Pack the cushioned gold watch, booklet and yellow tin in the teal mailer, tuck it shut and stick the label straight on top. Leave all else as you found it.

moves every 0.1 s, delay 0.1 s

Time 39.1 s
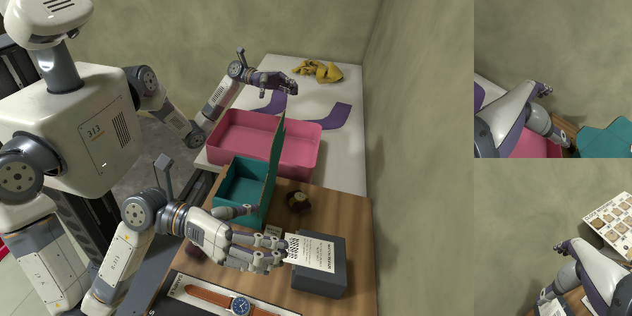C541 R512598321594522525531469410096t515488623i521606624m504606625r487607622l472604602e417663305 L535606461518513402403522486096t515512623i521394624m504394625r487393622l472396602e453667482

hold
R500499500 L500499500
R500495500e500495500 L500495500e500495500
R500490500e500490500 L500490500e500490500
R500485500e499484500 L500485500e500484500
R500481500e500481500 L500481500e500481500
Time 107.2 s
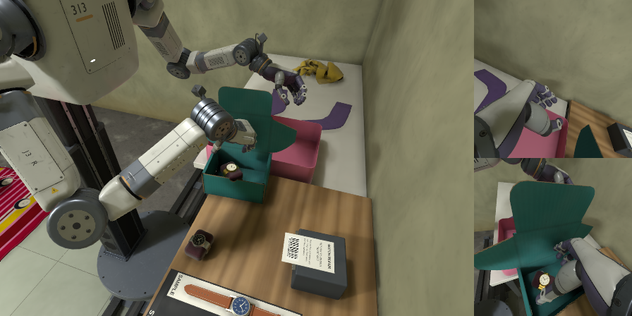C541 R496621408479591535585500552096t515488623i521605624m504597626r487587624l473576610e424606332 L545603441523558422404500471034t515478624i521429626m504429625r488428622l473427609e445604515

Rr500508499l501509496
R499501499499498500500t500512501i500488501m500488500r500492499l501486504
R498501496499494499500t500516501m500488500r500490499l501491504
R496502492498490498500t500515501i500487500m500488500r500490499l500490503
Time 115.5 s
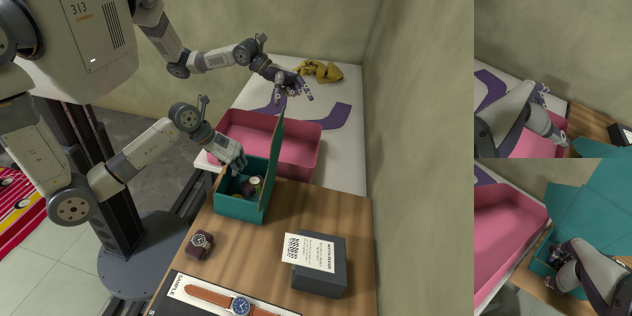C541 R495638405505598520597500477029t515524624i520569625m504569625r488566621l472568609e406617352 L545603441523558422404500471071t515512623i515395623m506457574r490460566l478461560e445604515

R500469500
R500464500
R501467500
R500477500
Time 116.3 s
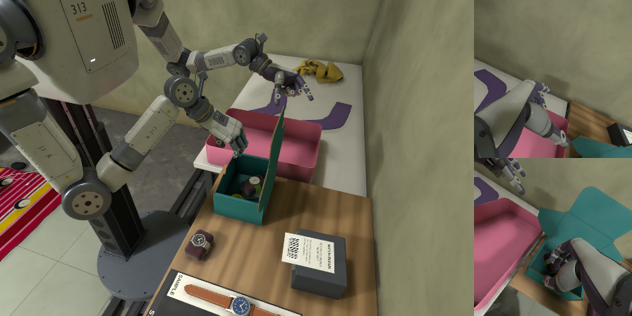C541 R495620405505598520597500477030t515524624i521569625m504569625r488570621l472572609e413616355 L545603441523558422404500471071t515512623i515395623m506457574r490460566l478461560e445604515

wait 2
Rt500497501i500505501m500497498
Rt499487502i498516502m500485488r500492497l501496499
Rt500475501i496528500m501478472r501477479l504480490
Rt500471499i495528498m502479457r502471459l507468472
Rt500476497i496520497r502482453l505474457
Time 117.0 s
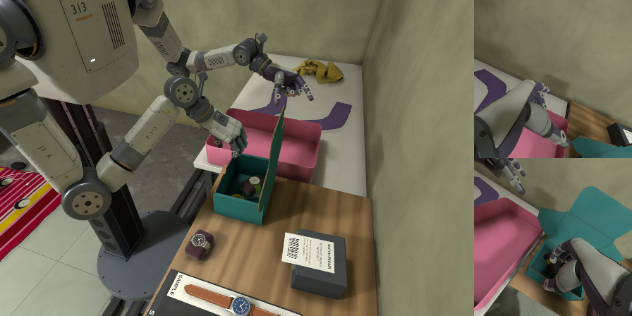C541 R495620405505598520597500477043t515512626i519586627m504554612r488559615l474564607e413616355 L545603441523558422404500471071t515512623i515395623m506457574r490460566l478461560e445604515

Rt500487497m501497482r501494471l502489463
Rm500499494
Rm500501495r500500498
Rr500500498l500500498
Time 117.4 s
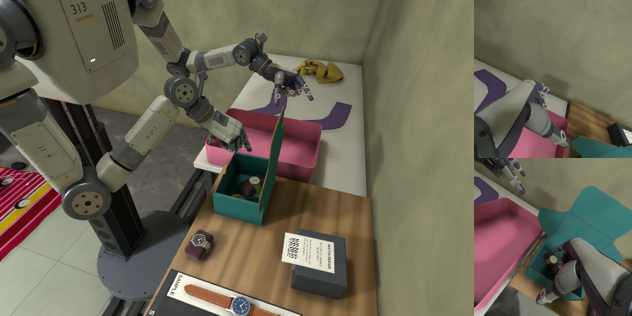C541 R495620405505598520597500477069t515489623i515604624m506543578r490540571l479539562e413616355 L545603441523558422404500471071t515512623i515395623m506457574r490460566l478461560e445604515

Rr500500498l500500498
Rr500500498
Rr500500498
Rr500500498
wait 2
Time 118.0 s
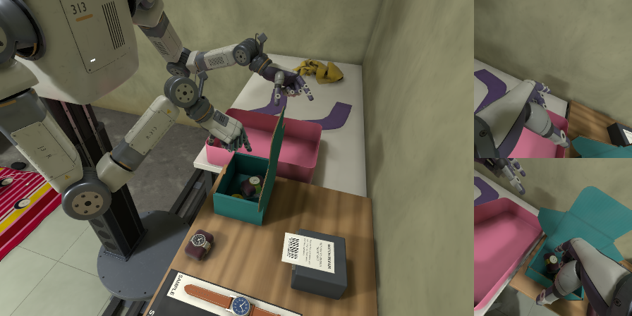C541 R495620405505598520597500477070t515488623i515604624m506544574r490540567l478539559e413616355 L545603441523558422404500471071t515512623i515395623m506457574r490460566l478461560e445604515

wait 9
R498498489503503499500t500508501i500496501e499498483 L497504495t500496501i500507502
R497495476505505498500t500517501i500488501e496496466 L494510490t500488501i500518502
R494492460508508496500t500516501i500488500e486495456 L489517483t500488501
R493490449511510496500t500514500i500492499e472496459 L487520480500499500500t500487500i500512500
R491489444512512496500t500514500i500491499e463496465 L487518482t500488500i500511500
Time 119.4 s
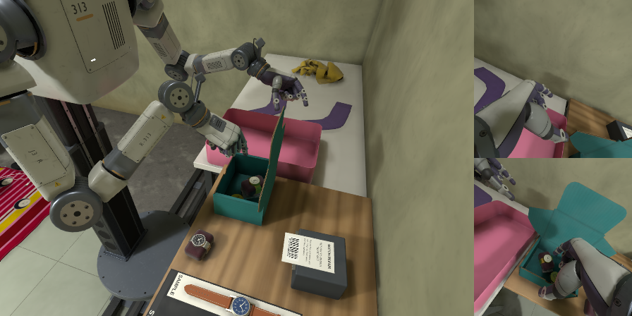C541 R494619397509596526595499470050t515503624i515592626m506544574r490540567l478539559e411614344 L543607437523558422404500471053t515502624i515410626m506457574r490460566l478461560e442607512

R493489444512512495500t500514500i500487500e461494469 L491513487t500487500i500512500
R495492445512512495500t500512500i500487500 L496508494t500487500i500512500
R498494445512512494500t500510500i500488500 L499504498t500489500i500511500
R501496444511512493500t500499500i500498500 Lt500490500i500506500
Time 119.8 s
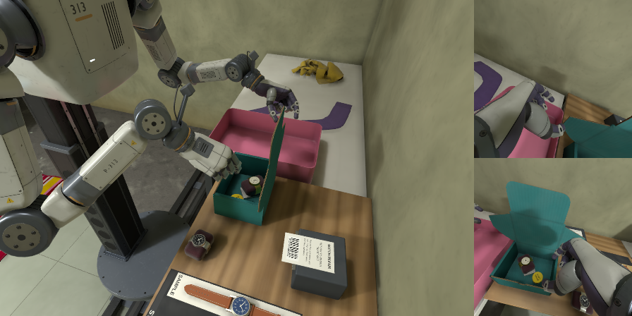C541 R492614374521589540589500454028t515518624i515579625m506544574r490540567l478539559e395612331 L539612431524558422404500471032t515487624i515424626m506457574r490460566l478461560e438610506

R504497445510511493500t501506499i501491499m500500498r500501498l501500499 Lt500502500i500502500
R506499445510511492500t500502500i499496500m500500501r500500499l501500500 Lt501495499i501508498m500500499r500500499l500500499
R508501445509512492500i499496500m500500501 Lt500497500i500502500m500499500r499500500
R510502446510513492500t500504499i500496499m500500501 Lr500500501
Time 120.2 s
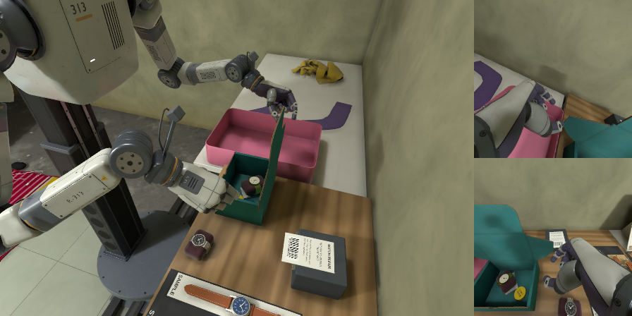C541 R493612351537579549580499440018t515524624i516570625m506544573r490540565l479539559e381608323 L539613431524558422404500471022t515481624i515431625m506457574r490460566l478461560e437610506

R513502452510513492500t501514497i502486497m500500497r500500497l500500498 Lt500498500i500501500m500500501r500500501l501500500
R519502474510512491500t500503500i500497500m500500499r500501500l500500501 Lt501490498i501510497m500500498r500500498l501500499
R526502497509512490500t501506499i501494499m500500498r500501498l500500499 Lt500499500i499499500m500501500r500500499l501500500
R526501515507510492500t500492502i499508502m500500502r500500502l500500502 Li499496501r500500501
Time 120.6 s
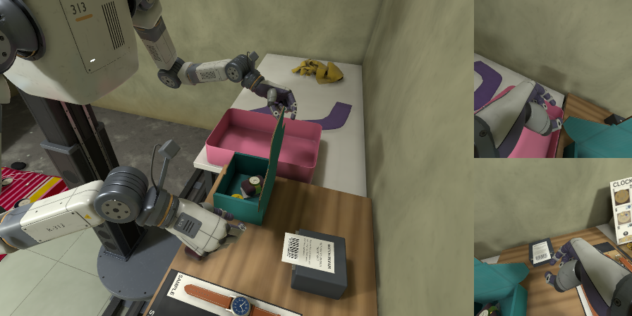C541 R500612333554566551569500427005t516533623i516561624m506543572r490540564l479539558e377607324 L539613431524558422404500471014t515475624i516435625m506456574r490460566l479461559e437610506

R521500519504507495500t500493501l500500501 L500500501m500500501r500500501l500500501
R512500513502504497500
R504500505 Li500499500
hold
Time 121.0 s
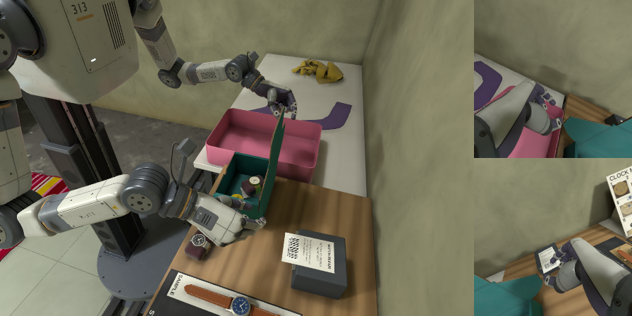C541 R509612339565558550560500420015t515525624i515569625m506543574r490540566l479539560e384614337 L539613432524558422404500471017t515476624i515431625m506457574r490460566l479461559e437610506

hold
hold
hold
hold
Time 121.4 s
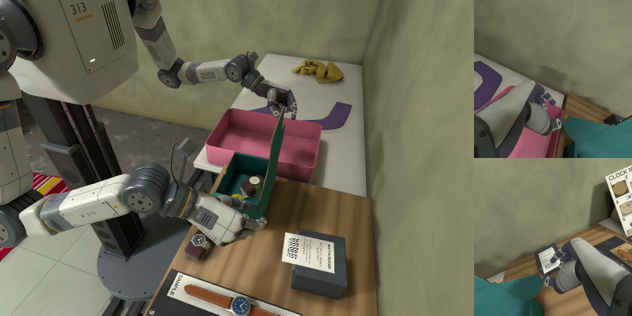C541 R509612339565557550560500420017t515524624i515569626m506543574r490540566l479539560e384614338 L538612431524558422404500471017t515476624i515431625m506457574r490460566l479461559e437610506

L501500501
hold
hold
hold
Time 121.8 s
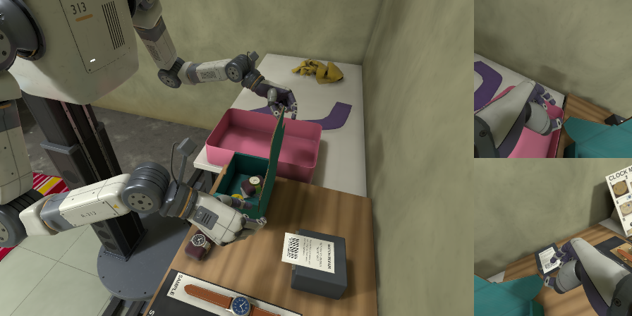C541 R509612339565557549560500420017t515524624i515569626m506543574r490540566l479539560e384614338 L539613432524558422404500471017t515476624i515431625m506457574r490460566l479461559e438610507

R502501504t500502500i500497499e501501501 L498500496t500498500i500502500
R503501509t500508499i500491498m500500498r500500498l500500499e503502505 L496500490t501491498i501509498m500500499r500500498l500500499
R505501516t500502500i500497500m500500499r500500499l501500500e506504512 L494501484t500497500i500503500m500500501r500500499l501500500
R506500521t500508498i501492498m500500498r500500498l500500498e508505517 L493501480t501491498i501509498m500500498r500500498l500500499
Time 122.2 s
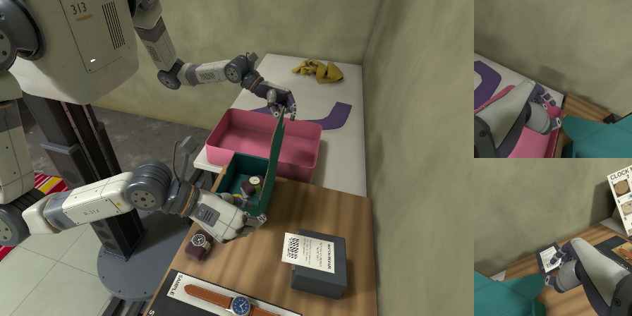C541 R509613341565557549560500420010t515529624i515564624m506543573r490540565l478539559e385615339 L538613429524558422404500471010t515471623i516436625m506457573r490460565l479461559e437611505

R507500523t500501500i500500501m500500501r500500501l501500500e509506519 L493501478499500500500t500500501i499500500m500500501r500500501l500500501
R507501523t501507499i501494499m500500499r500500499l500500498e508505518 L493500478t500493498i500507498m500500498r500499498l500500498
R506501519t499500501i499500501m500500502r500500501l500500501e506503511 L493500479t499500501i499500501m500500501r500500501l500500501
R504500513t500501501i500498501r500500501e504501503 L494500481500500499500t499499501r500500501
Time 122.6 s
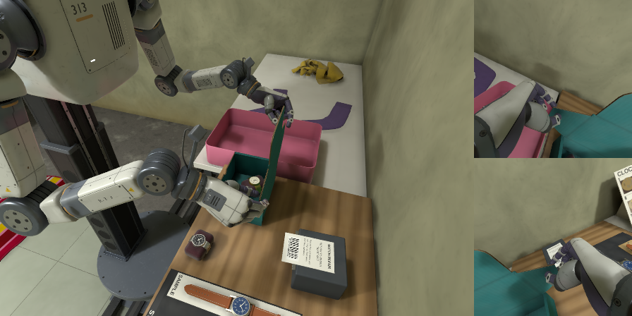C541 R512613351565557549560500420003t516533623i516560624m506543573r490540565l479539558e388617346 L535613420524557421404500471003t516467623i516440624m506457573r490460564l479461558e436614498

R502500506t499501501i499499501e502500500 L496500488t500500502i500500502
R501500502t500503501i500496501e500500499 Lt500497501i500503501
Rt500504500i501495500 Lt500495500i501505500
Rt500504500i501494500 Lt500494500i501506500
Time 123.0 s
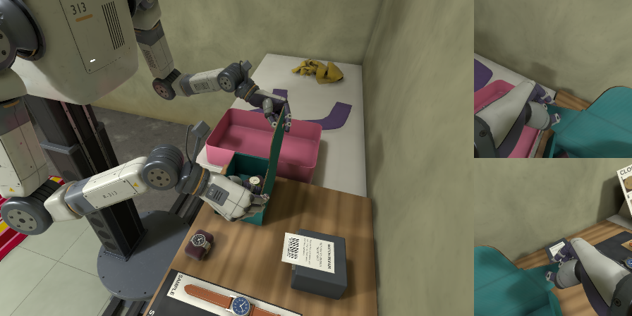C541 R513613353565557549560500420001t515535624i516558626m506543574r490540566l478539559e389617347 L533613416525557421404501471001t515466625i516441626m506457574r490460566l478461560e435615493

Rt500505500i501493499 Lt500494500i501506500
R500500500500501500500t501505499i501494498m500500499 Lt500495498i500505498
R499501501500504500500t501513495i502487494m500500497r500500498l500501498e499501504 Lt501488495i502512494m500500498r500500498l501500498
R498501502500508500500t502520491i503482491r500500497l501500497e498501507 L500501499500499500500t502481492i503518491m500500497r500500497
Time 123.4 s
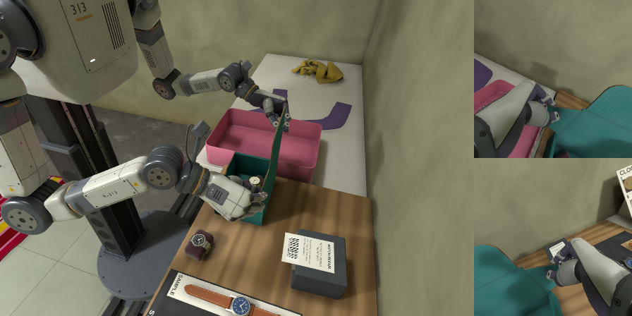C541 R513613353566557549559500420000t515536625i517553626m506543574r490540566l478539559e389617347 L533613416524557421404500471000t515463625i516446626m506457574r490460566l478461560e435615493

R497500502499514500500t502520492m500500497l501501497e499502513 L498501500500493500500t502480492m500500497l501500497
R497500502500518500500m500500497r500500497l501501498e501503520 L496500500500486500500m500500497r500500497e480508471
R496499504500520500500i498484493m500500497r500500497l501500498e503503522 L495500500500481500500m500500497r500500497l501500497e478507468
R494499505500520500500t502518493m500500497l500500498e504502519 L494500499500480500500m500500497r500500497e481505469
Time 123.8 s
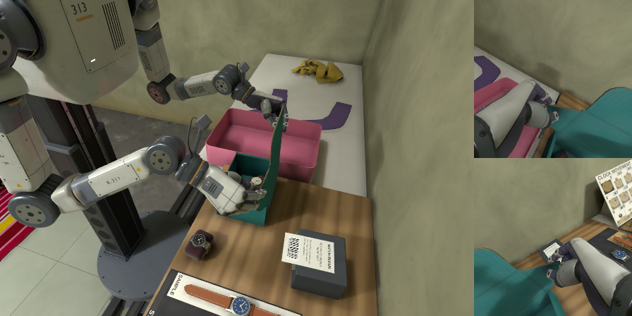C541 R512613354574557535542501409000t516539624i523551624m506543570r490540562l479540556e389618352 L533613416534557425409500459000t514461624i517447624m506456570r490460562l479461556e431617487

R491499507499517500500m500500497r500500497l500500498e501501514 L492500500500480500500t504481492m500500497r500500497l500500498e481503470
R488500509499513499500e497501509 L490500500501481500500m500500497r500499497l500500498e482502474
R487500512499507499500t506519492i503485493m500500497r500501497l500501498e495500500 L487499500501487500500e486500487
R488500515500503500500e496499492 L484499498500493500500m500500497r500499498l500499498e491499501
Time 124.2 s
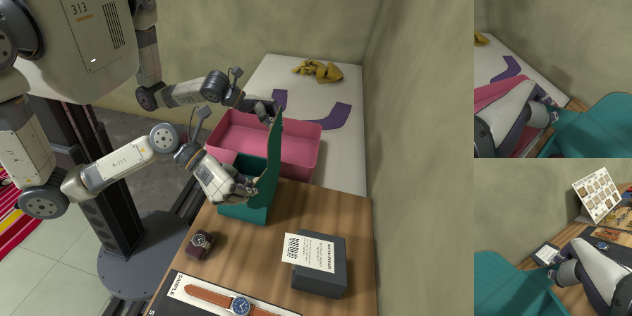C541 R508613356580557518522500402000t513539624i517552625m506543567r490540559l479540554e389619358 L530613416552557437423500436000t514461624i517447624m506456566r490460559l479461554e423619476

R491500518e500499489 L483500495500497499500e496499510
R495500520t505516494i502483492m500501498r499501499l500501498e503499490 L483501492e500499512
R497501521e507499490 L484500488500500500500t504485494i503517493m500499498r499499499l500499499e504499511
R498501521e509499490 L484500486e507499509
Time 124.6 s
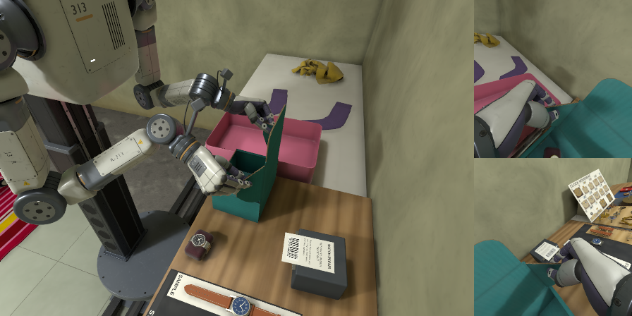C541 R505613363580557516520500402000t515541623i516553625m506544564r490541557l478542551e389618354 L523613415556557439426501433000t516459623i516446624m507456564r490459557l479460552e421618478

R496505519m500501499r500501499e507499489 L486501484e509500508
R493509516e502498488 L487503485t500483493r500499499l500499499e510500508
R490513513e495499492 L486506488e509499512
R490515510i503485494r500501499e490499497 L484510492e506498516
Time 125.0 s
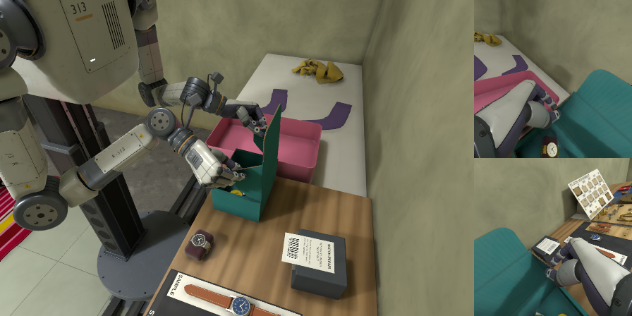C541 R503614369581557516519500402000t517539624i517552624m506545563r490542556l478542551e391618350 L518613411556557440427501432000t518460623i516446625m507455562r490458556l478459551e424618482

R489517509 L484513495e499498514
R490519508 L485514496
R491520507t499518492i500483492 L486515497
R491522505 L486516497t499484494r500499500
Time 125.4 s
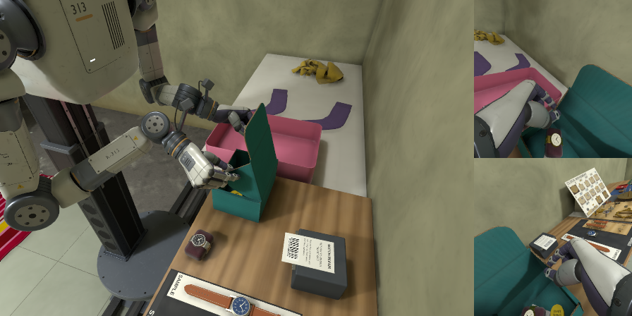C541 R498618372581556515519499402000t520539624i521552625m506545562r490543556l478542551e386617349 L513617410557556441427501431000t517460624i516444625m507455562r490458556l478458551e423617487

R493524503 L488518498
R494524502t499518493i503484493 L491518499
R495524502 L492519500
R495524501e493498495 L493519501
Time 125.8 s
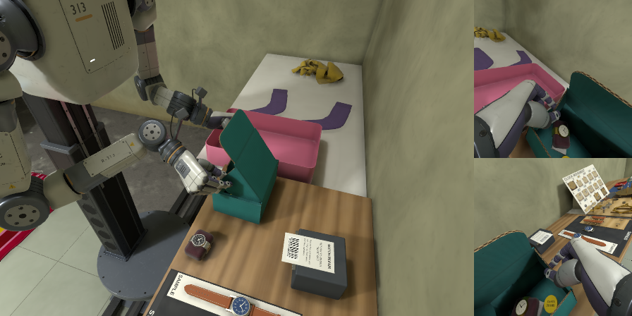C541 R493626373581556515519499402000t519538624i518552625m506545562r490543556l478542550e380617349 L507624411557556440427501432000t516461624i516445625m507455562r490457556l478458551e418616490

R497521500 L494519501e497497510
R499516500 L496518501
R500511500 L498516501t501482493
L499513500
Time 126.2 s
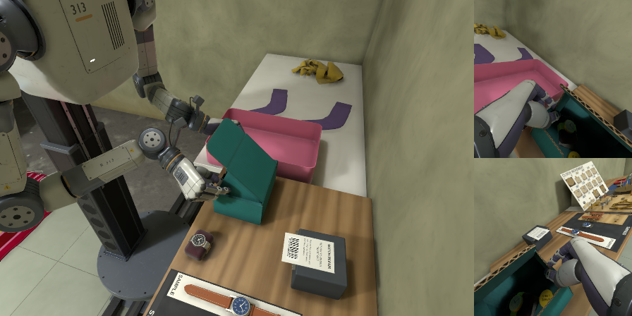C541 R492632373581556515519499402000t519537624i520552625m506545562r490543556l478542550e378616348 L505630412557556440427501432000t516461624i516445625m507455562r490457556l478458551e415615493

L499509499
hold
L500505499
hold
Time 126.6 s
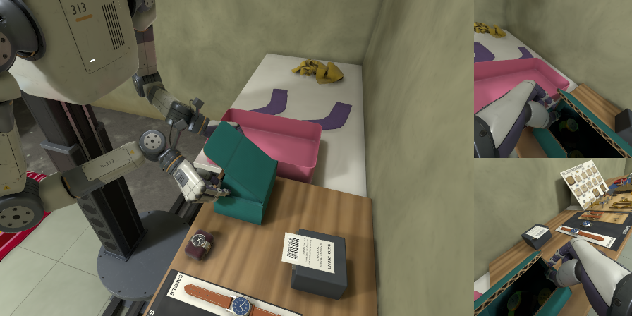C541 R492633373581557516519499402000t518537624i520552625m506545562r490543556l478542550e378616348 L505632413557556440427501432000t516461624i517446625m507455562r490457556l478458551e414615494

Rt500515494i499487494 Lt500486495i502513495
R501499501t500505499i499496499 L500503498t500495498i501505498
R501497501t500499500i500501500 L500502498t500501500i500499500
Rt501497500i502503500 L500501498t500503500i500497500
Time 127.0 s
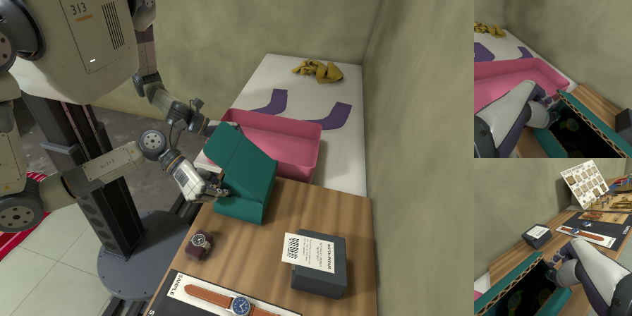C541 R492633373581557516520500402000t517536624i519553625m506545562r490543556l478542550e378616348 L505632413556556440426501432000t517462624i516445625m507455562r490457556l478458551e414615494

Rt500495500i501504500 Lt499505500i499495500
Rt498490500i499511500m500499505r500498504l500498504 Lt499511500i499490500m500501505r500502503l501502504
Rt498493500i497513500m500498507r500499503l500499503 Lt499508500i499489500m500501504l500501503
Ri496510500m500499508r500498507l501498506 Lt499505500i499491500m500501507r500502506l501502506
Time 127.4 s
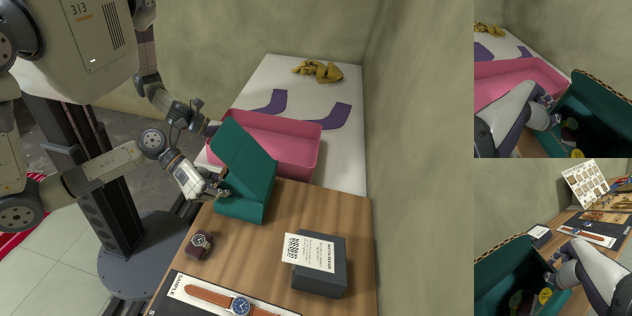C541 R492633373580557517520500402009t517529624i520561625m506544565r490542558l478541552e378616348 L505632412555557439426500433008t516470624i516437625m507456565r490458558l478459553e414615494

R499500500t499500500i497503500m500500506r500499504l501499503 L499500500m500500504
R491498502i498499500m500500505l500500502 L492498503i500501500l500500502
R483496505t499500500r500500502l500500502 L484496506i500503500m500500502r500500502l500500502
R479495505r500500502 L479495509m500500502r500500502
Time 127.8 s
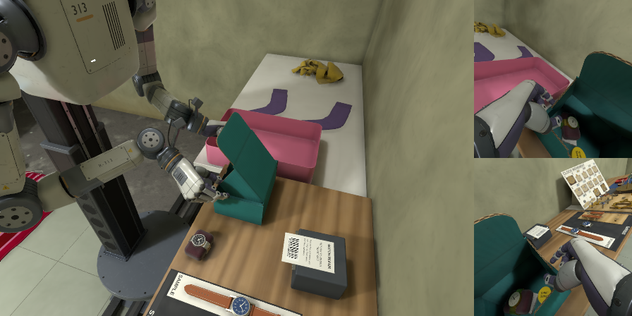C541 R490632374580557517520500402013t516527624i516567625m507544573r490540562l478540556e377616348 L503632413555557439426500433014t515472624i515431625m507456570r490459562l478460557e414614494

R478495503499500500500i499499500r500500502 L480494512500501500500i500502500m500500502r500500502e488491518
R477493495497499500500r500500502l500500502 L486492520502504500500m500500502r500500502l501500501e496487530
R477490487495499500500t500496500i500504500r500500502 L493490527504508500500t500496500i500504500m499500503l501500501e505483542
R479485485492499499500i500504500 L500489528506511500500i500504500e514480546
